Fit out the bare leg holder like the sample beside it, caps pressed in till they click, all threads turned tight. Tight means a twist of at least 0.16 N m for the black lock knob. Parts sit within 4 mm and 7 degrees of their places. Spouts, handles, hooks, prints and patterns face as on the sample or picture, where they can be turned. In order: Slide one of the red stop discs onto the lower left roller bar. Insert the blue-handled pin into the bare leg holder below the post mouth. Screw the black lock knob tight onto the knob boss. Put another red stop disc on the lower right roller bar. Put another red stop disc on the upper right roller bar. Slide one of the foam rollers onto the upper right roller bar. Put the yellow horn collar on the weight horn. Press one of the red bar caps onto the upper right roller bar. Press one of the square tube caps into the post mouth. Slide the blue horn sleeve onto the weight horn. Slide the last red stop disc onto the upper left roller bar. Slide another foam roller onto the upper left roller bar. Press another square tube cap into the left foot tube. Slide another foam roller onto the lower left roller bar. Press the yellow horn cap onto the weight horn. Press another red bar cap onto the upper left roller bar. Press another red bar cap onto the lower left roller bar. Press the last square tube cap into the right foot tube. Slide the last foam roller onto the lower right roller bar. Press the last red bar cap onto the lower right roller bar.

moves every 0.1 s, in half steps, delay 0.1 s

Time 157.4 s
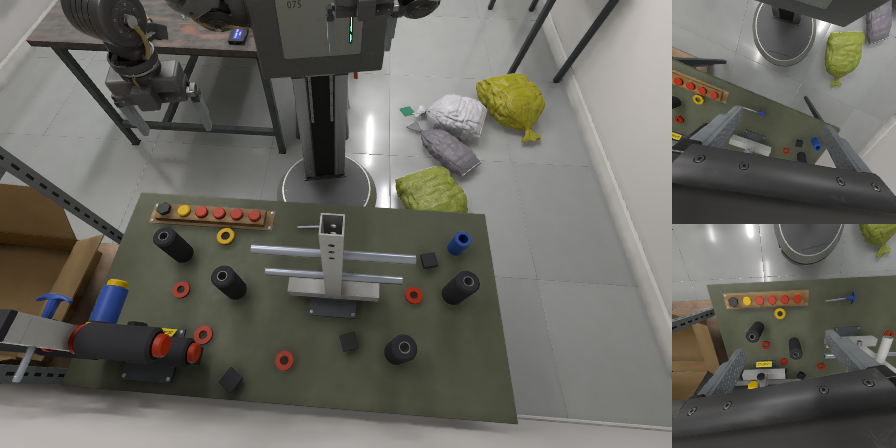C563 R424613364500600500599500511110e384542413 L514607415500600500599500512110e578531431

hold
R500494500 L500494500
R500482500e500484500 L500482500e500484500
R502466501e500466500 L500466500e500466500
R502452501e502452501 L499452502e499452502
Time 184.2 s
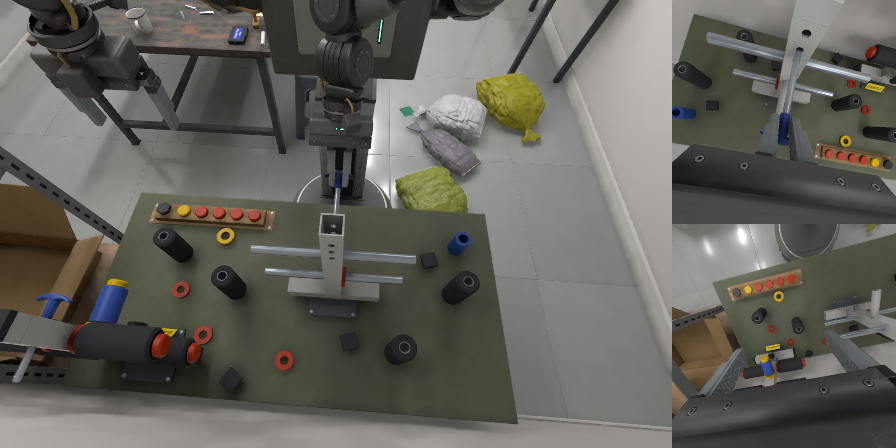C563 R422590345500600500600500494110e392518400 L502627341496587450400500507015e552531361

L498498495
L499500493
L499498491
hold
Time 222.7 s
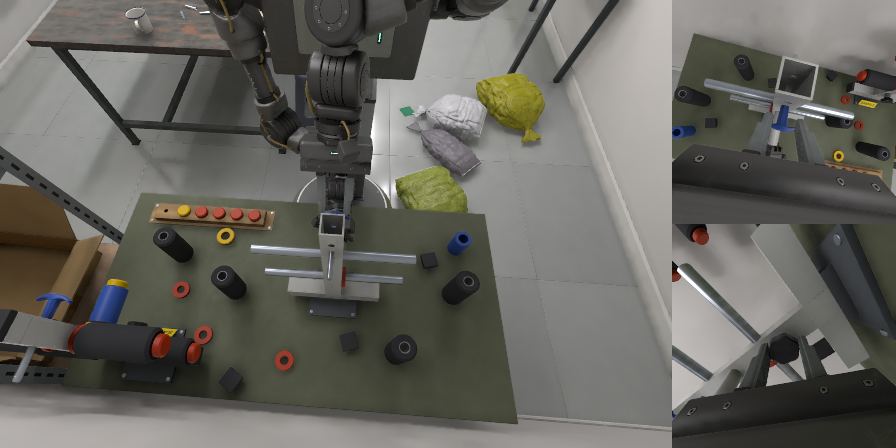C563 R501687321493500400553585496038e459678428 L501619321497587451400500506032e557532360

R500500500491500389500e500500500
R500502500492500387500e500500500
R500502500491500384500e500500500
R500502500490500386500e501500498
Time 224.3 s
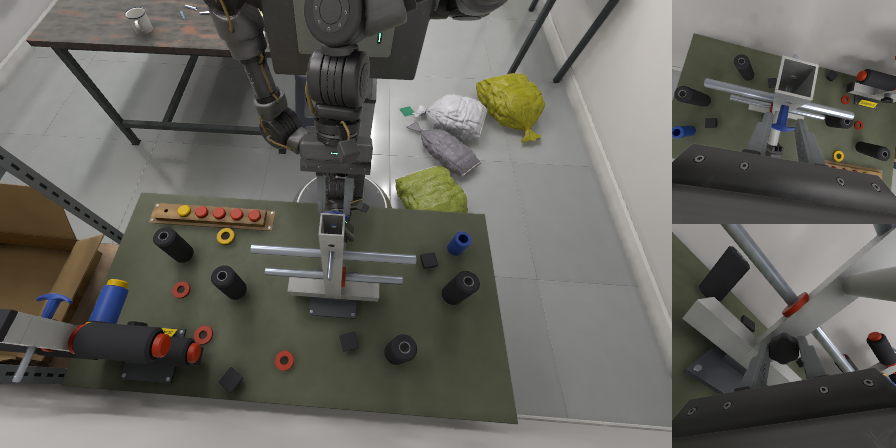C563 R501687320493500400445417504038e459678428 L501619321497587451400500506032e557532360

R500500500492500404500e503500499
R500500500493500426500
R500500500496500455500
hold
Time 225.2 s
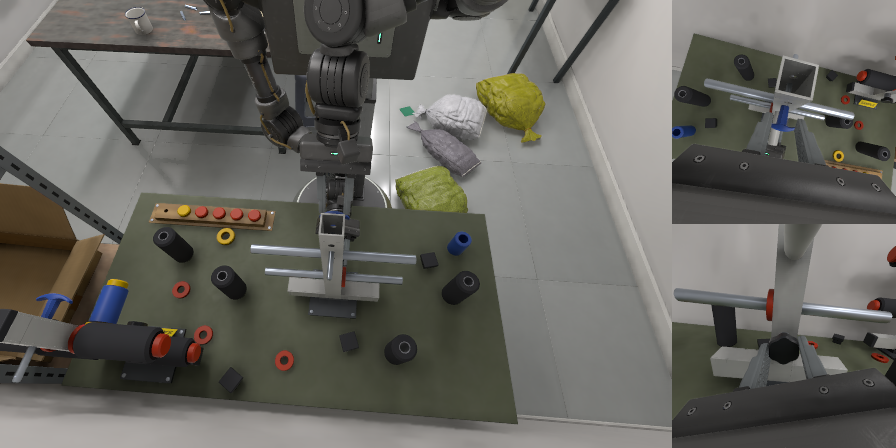C563 R501687320493500400406467506041e460678429 L501619321497587451400500506032e557532360

hold
R500500500501500513500e496500490
R500500500503500540500
R500500500506500569500
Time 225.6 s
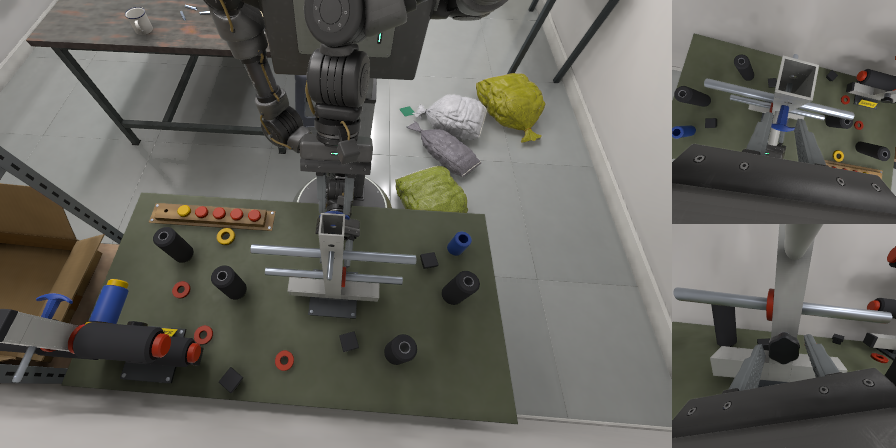C563 R501687320493500400407464506055e459678429 L501619321497587451400500506032e557532360

R500500500507500594500e485498472
R500500500508500607500
R498500499509500611500e484494465
R500500500509500611500
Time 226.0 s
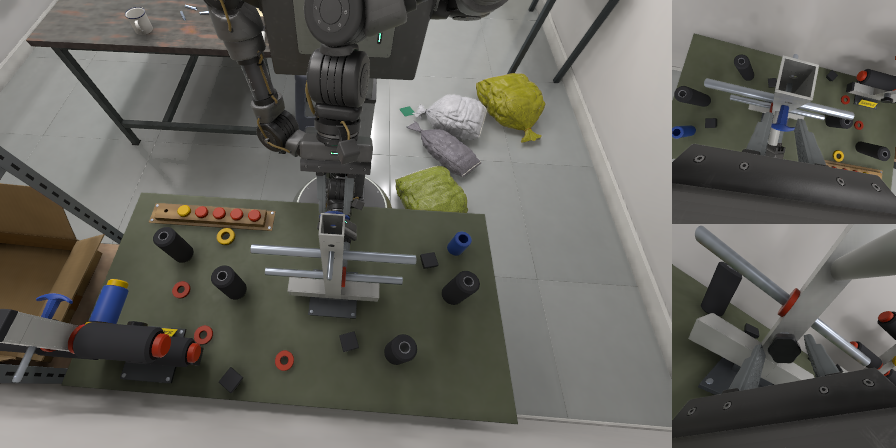C563 R501687320493500400443418504055e456678424 L501619321497587451400500506032e557532360

R500500500508500613500
R500500500510500614500
R500498500510500614500e496498488
R500498500509500611500e501500498
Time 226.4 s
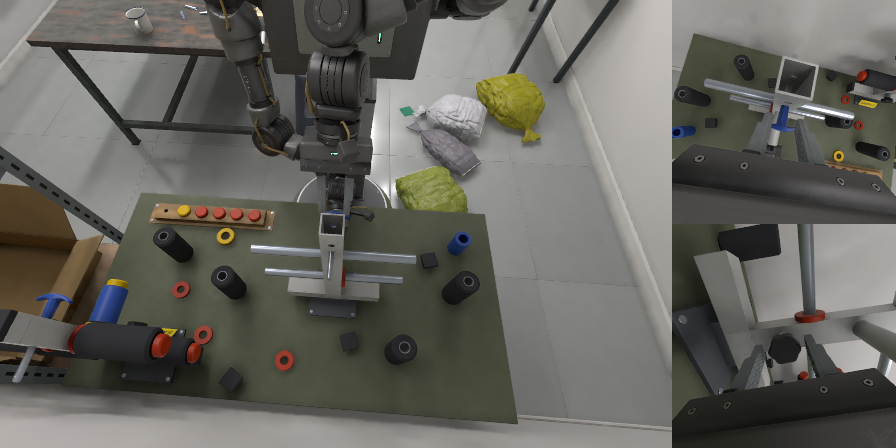C563 R501688320493500400519402499055e454676419 L501619321497587451400500506032e557531360

R502500501509500611500e504502502
R502500501509500611500e503500499
R500500500510500614500e502502501
R500500500510500614500
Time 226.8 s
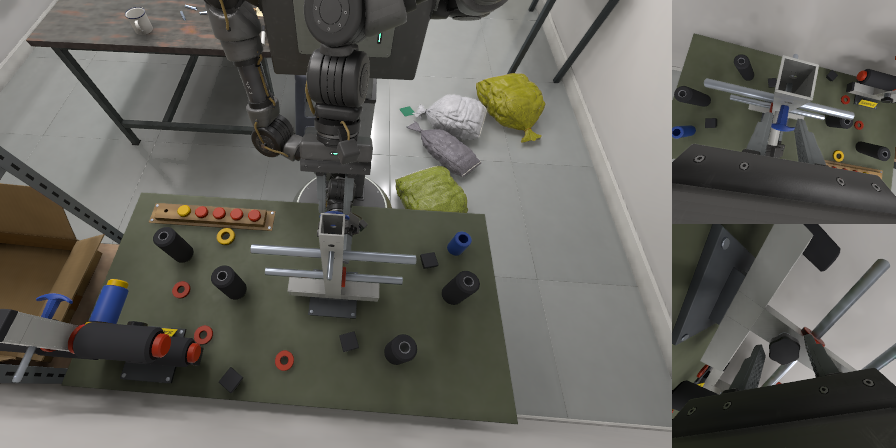C563 R501687320493500400582444494055e454676418 L501619321497587451400500506032e557532360

R500500500508500613500e502500501
R500498500508500613500
R499500502511500612500e501500503
R500500500510500614500e500502500
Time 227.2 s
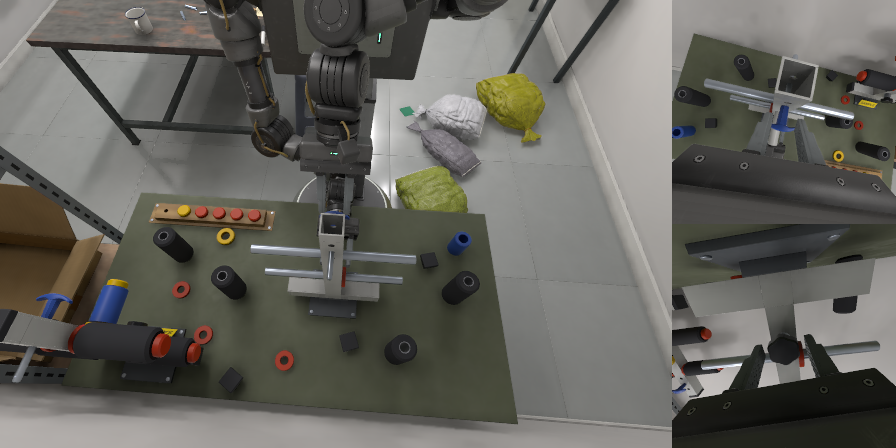C563 R501687320493500400598520493055e454676418 L501619321497587451400500506032e557531360

R500502500509500611500e502502501
R500500500508500613500e502500501
R500498500510500614500
R500500500510500614500e502500501
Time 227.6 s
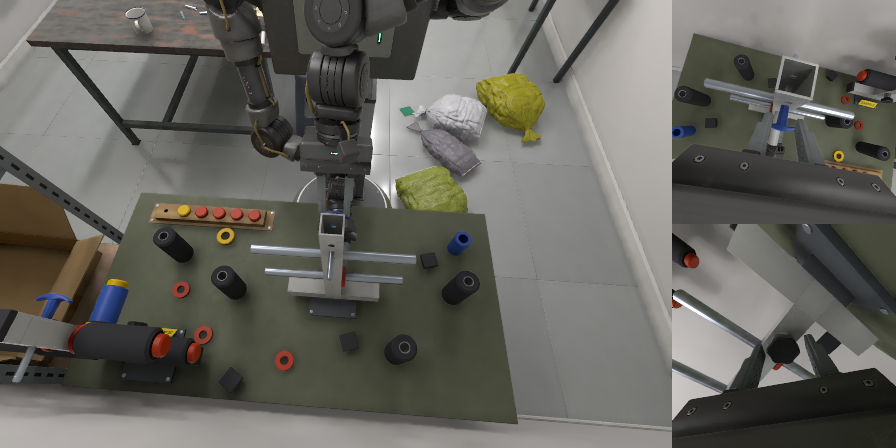C563 R501687320493500400555583496055e454676418 L501619321497587451400500506032e557532360

R500500500508500613500e503502503
R500500500508500613500e503502503
R500498500510500614500e502500501
R500500500507500604500
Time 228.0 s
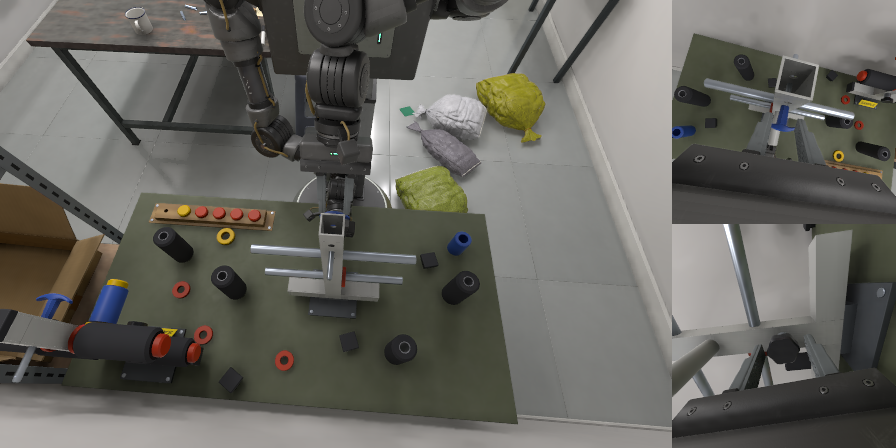C563 R501688320493500400479598502055e454676418 L501619321497587451400500506032e557532360

R499500502506500587500e503500503
R500500500504500560500e504502510
R500500500503500529500
hold
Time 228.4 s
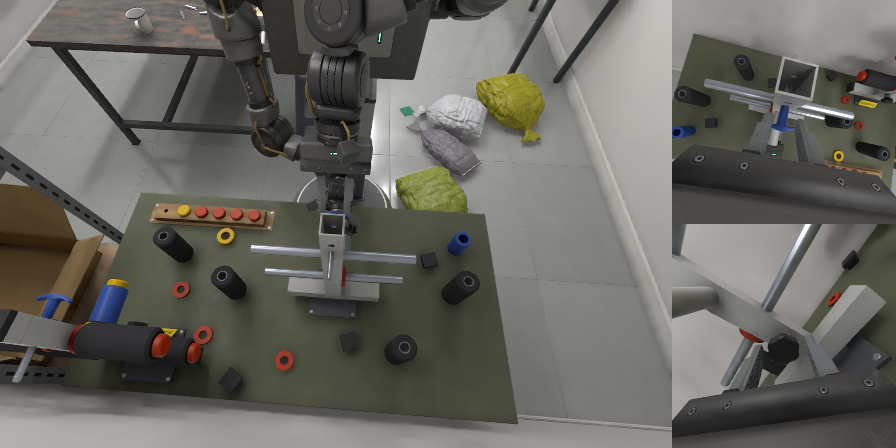C563 R501688320493500400427568505055e454676419 L501619321497587451400500506032e557532360

hold
hold
R500500500500500500460
R500500500500500500460
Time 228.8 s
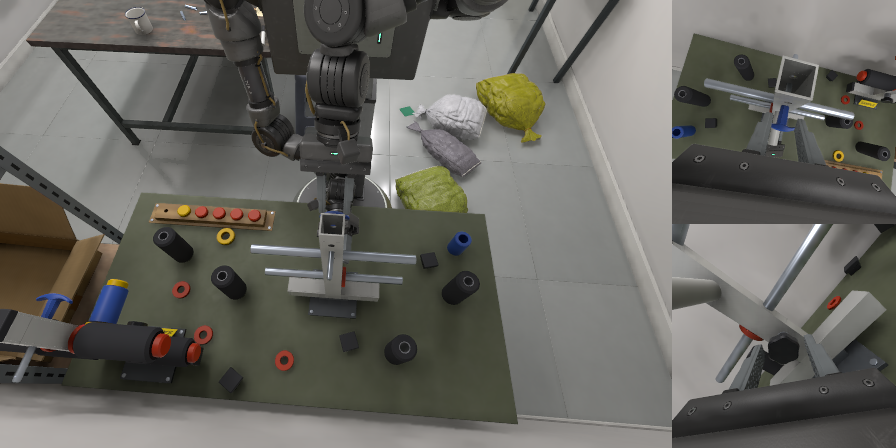C563 R501688320493500400424565505055e454677419 L501619321497587451400500506032e557532360

R500498500500500500460
R499500502501500498461
hold
hold
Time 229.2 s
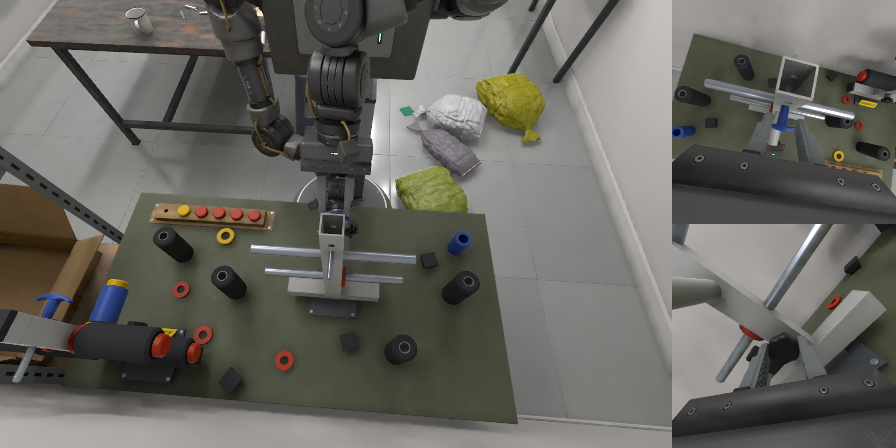C563 R501687320493500400424565505038e454677419 L501619321497587451400500506032e557532360

R499500502499500487500
R500500500496500462500
R500500500495500433500
R500500500493500411500
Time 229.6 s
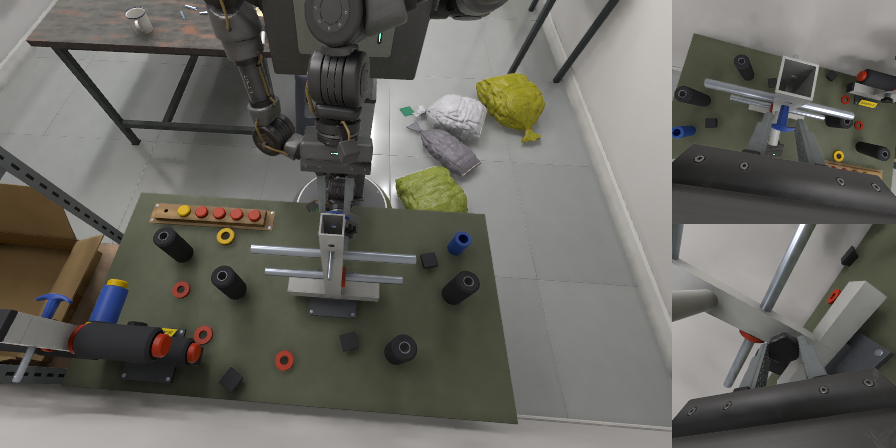C563 R501687320493500400437577504038e454677420 L501619321497587451400500506032e557532360

R500500500492500397500
R499500502490500390500
R499500502490500390500
R499500502490500390500e512502518
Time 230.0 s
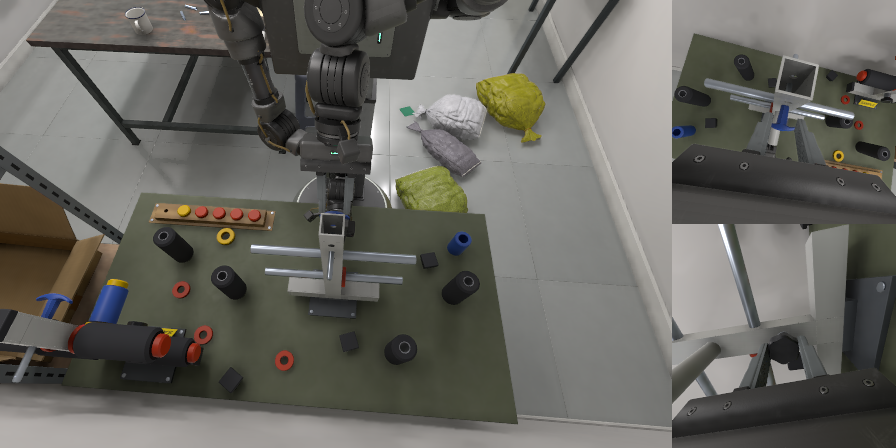C563 R501687320493500400503600500038e457678426 L501619321497587451400500506032e557532360

R499502502490500390500e504502506
R500502500492500391500e499500497
R500502500490500390500e500500500
R500502500491500389500e502500501
